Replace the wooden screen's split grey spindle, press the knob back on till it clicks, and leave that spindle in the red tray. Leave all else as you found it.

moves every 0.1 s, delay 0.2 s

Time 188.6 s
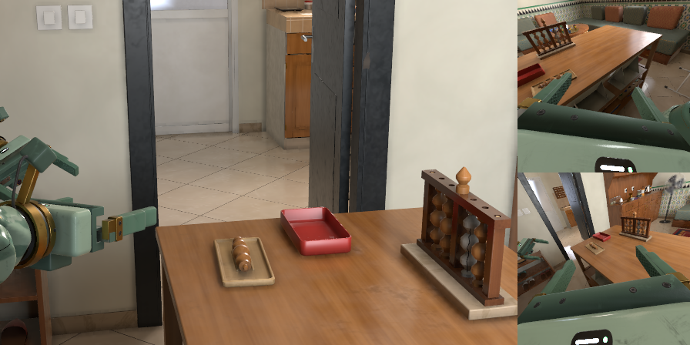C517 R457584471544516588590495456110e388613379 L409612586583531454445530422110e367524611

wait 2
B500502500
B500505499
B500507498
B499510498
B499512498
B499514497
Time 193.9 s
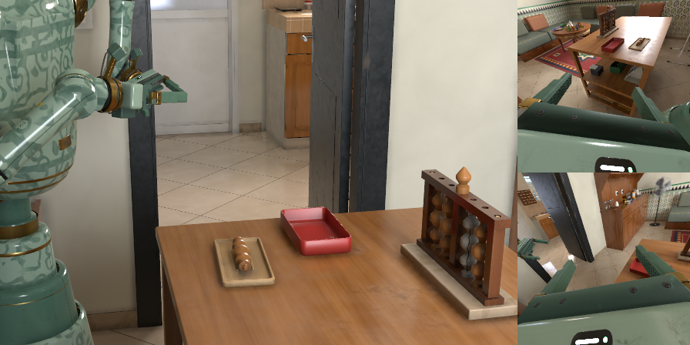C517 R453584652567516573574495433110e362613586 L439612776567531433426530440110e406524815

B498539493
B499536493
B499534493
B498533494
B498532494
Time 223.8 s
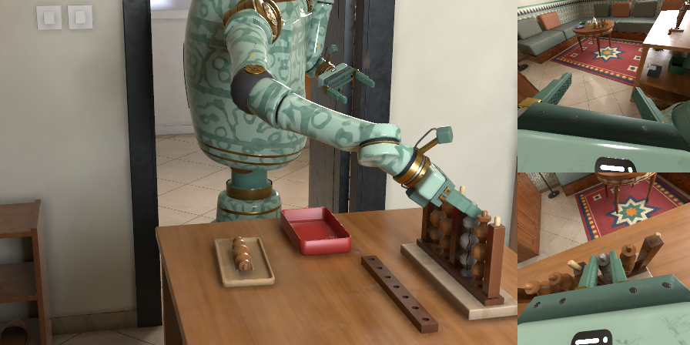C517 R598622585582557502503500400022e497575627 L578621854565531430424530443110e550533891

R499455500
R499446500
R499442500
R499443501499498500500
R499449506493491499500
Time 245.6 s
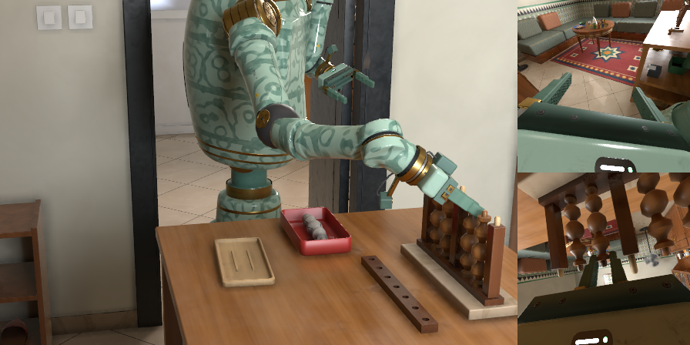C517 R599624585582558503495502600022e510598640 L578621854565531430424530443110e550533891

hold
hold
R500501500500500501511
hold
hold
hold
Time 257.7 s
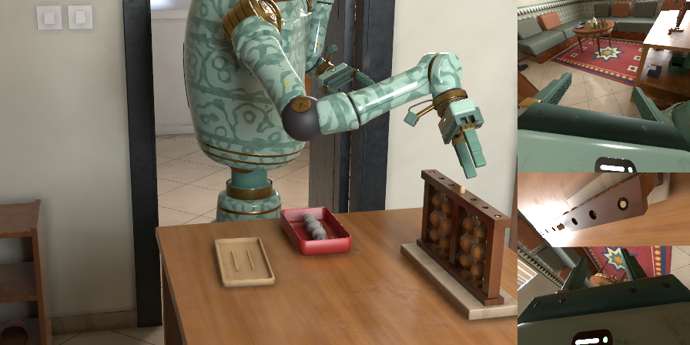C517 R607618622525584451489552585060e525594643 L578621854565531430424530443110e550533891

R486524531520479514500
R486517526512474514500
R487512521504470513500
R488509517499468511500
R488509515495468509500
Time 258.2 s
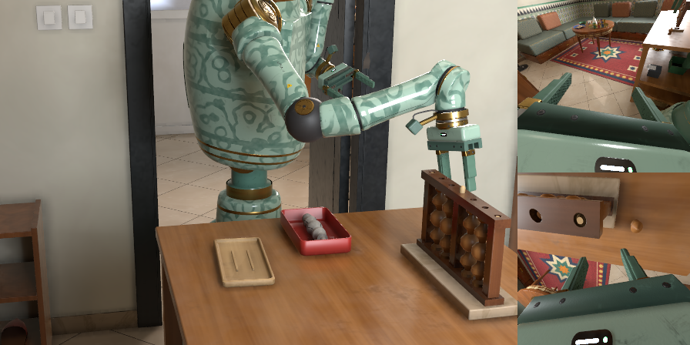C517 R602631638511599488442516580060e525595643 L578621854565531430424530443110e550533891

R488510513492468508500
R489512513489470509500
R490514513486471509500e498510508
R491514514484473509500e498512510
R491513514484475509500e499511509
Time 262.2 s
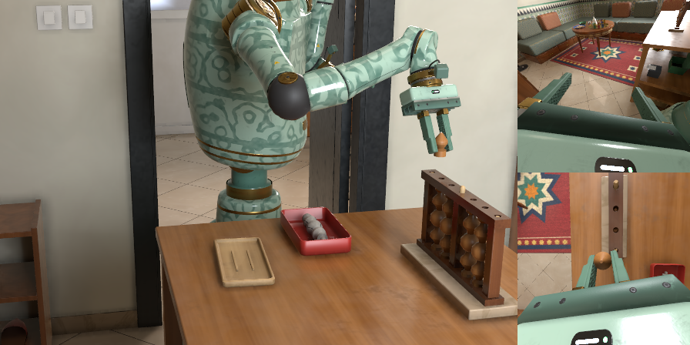C517 R591608626520590460410500456026e512579631 L578621854565531430424530443110e550533891

R496499453499492499500
R497499465499494499500
R498499477499497500500
R499500490499499500500
R500500498
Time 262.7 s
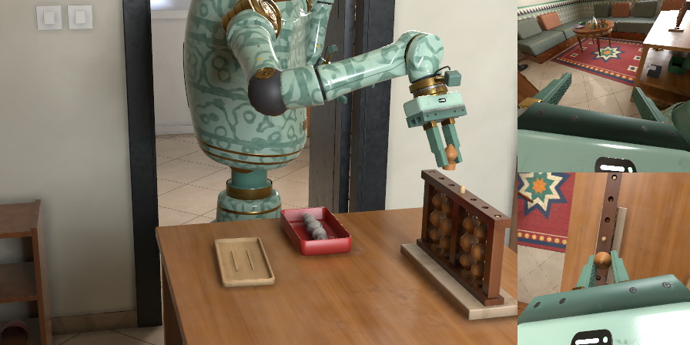C517 R590607602526589463418500443026e506577629 L578621854565531430424530443110e550533891

hold
hold
R504502496
R508504492501499501500
R510506490
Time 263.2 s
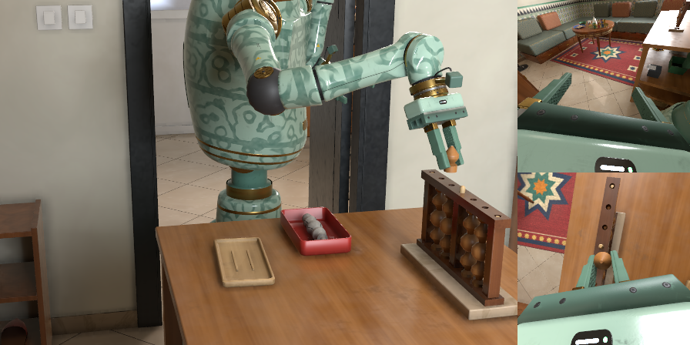C517 R590608599526589462418500443026e507578629 L578621854565531430424530443110e550533891

R510507490500499501500
R507507493
R503507497500500500500
hold
R500501500
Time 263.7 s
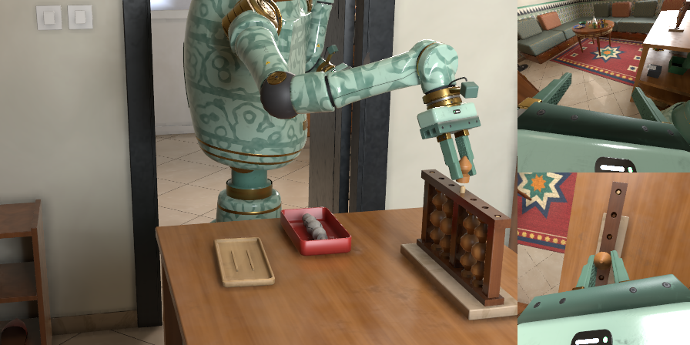C517 R595612595525590463419499442026e512580631 L578621854565531430424530443110e550533891

hold
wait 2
R499502500
R499504500
R500504500
R500504500
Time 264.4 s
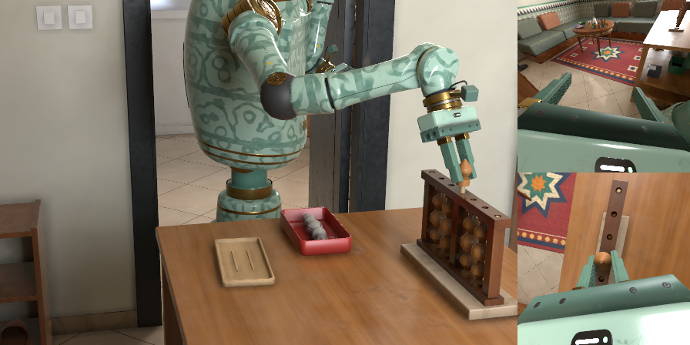C517 R595613595525590464419499442026e512580631 L578621854565531430424530443110e550533891

R500505500
R500506500
R500505500
R499504500
R499505501
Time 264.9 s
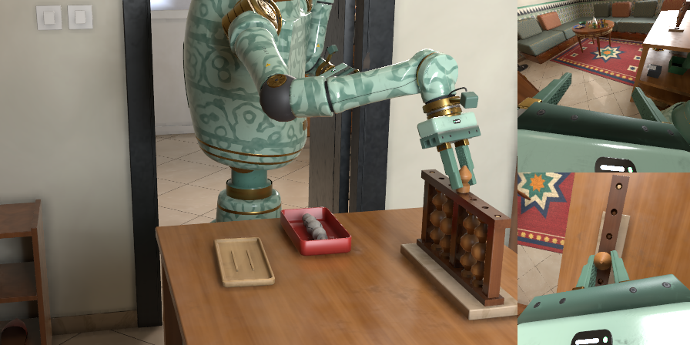C517 R595616595525590463419499442026e512581632 L578621854565531430424530443110e550533891

R500507500
R500509500
R500511500
R500513500
R500501499500500500500
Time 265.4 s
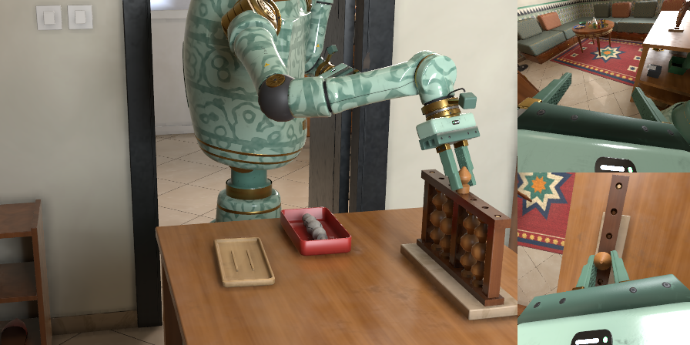C517 R595616595526589463419500442026e511581632 L578621855565531430424530443110e550533891

R500500500501500501500
hold
hold
hold
hold
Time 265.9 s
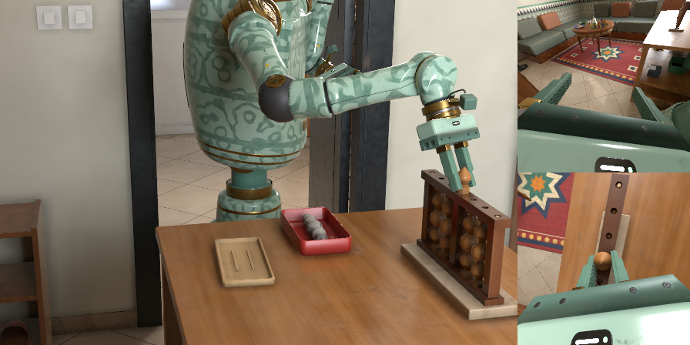C517 R595616595526589463419500442026e512581632 L578621854565531430424530443110e550533891

R500499500
R500498500
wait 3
R500499500500500500524
R500500500
hold
R500499501
R499492501
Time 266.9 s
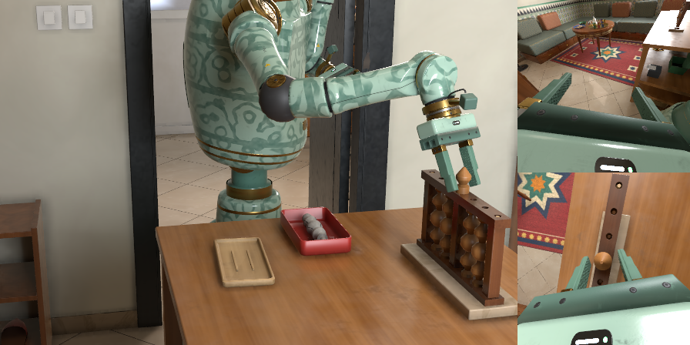C517 R595616595526589463419500442050e512581632 L578621854565531430424530443110e550533891

R499484501
R495476502
R489471505
R474473513
R462478520
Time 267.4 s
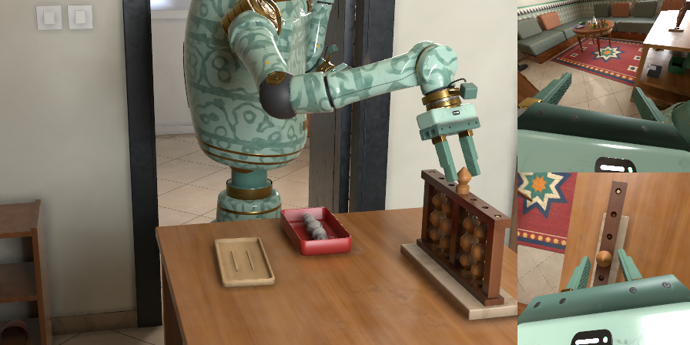C517 R593608596526589463419500442050e510577630 L578621854565531430424530443110e550533891

R459482522
R462484520
R472489516
R482493511
R491497505
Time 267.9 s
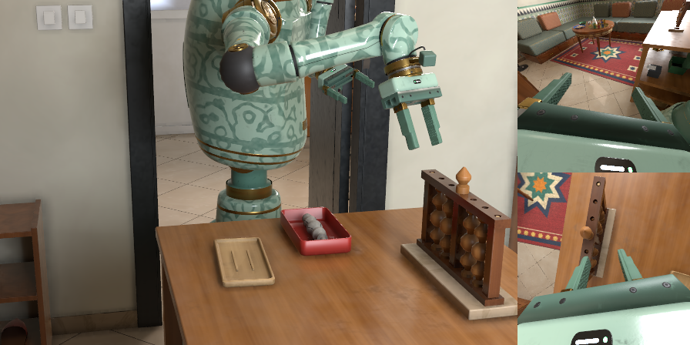C517 R575597606526589463419500442050e488559625 L578621854565531430424530443110e550533891

hold
hold
hold
hold
hold
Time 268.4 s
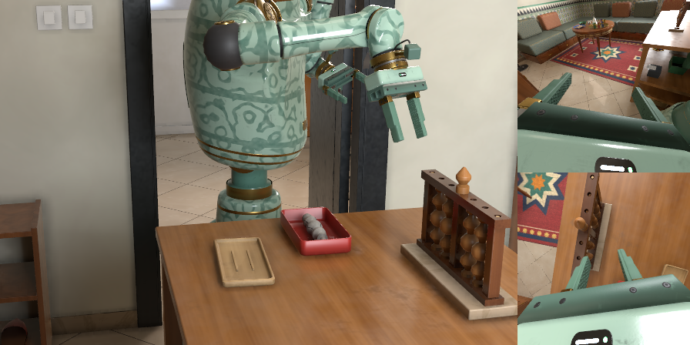C517 R572596608526589463419500442050e485555625 L578621854565531430424530443110e550533891

hold
hold
hold
hold
hold
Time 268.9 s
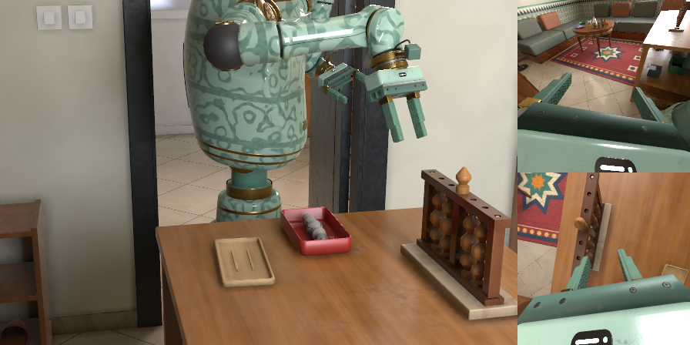C517 R572596608526589464419500442050e485555625 L578621854565531430424530443110e550533891

hold
hold
hold
hold
hold
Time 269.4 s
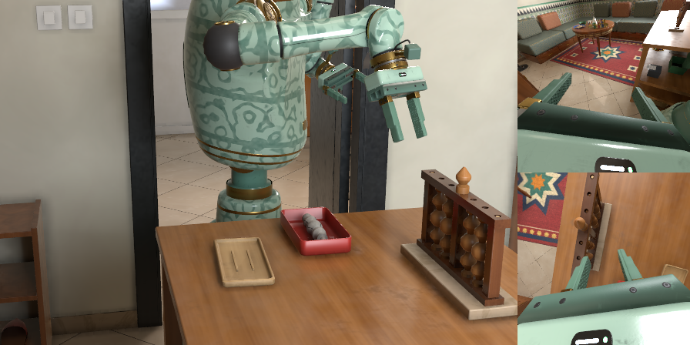C517 R572596608526589464419500442050e485555625 L578621854565531430424530443110e550533891

done
